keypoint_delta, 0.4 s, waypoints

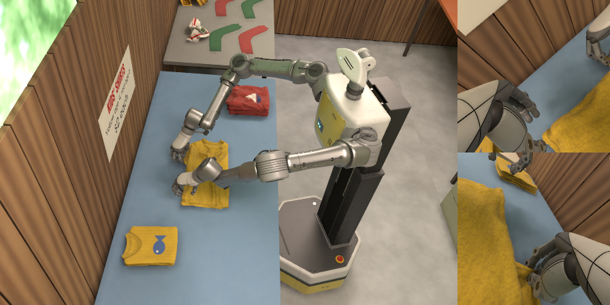R -169 1576 1366, -1 100 -1, -66 -1 -75, 0, tips 20 54 128, 31 57 133, 6 63 134, -12 60 131. L -124 1491 1103, 0 100 0, 98 0 -20, 38, tips 14 -24 134, 25 -78 135, 7 -78 135, -12 -78 132. Base. Camera 1590, 3 74 67, 100 -4 0

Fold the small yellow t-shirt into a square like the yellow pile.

R502504502502499501501500501t503526484i489480490m499486494r500497500 L500500500505499499496499501t500500500i500501500m500500500r500500500 B500500500
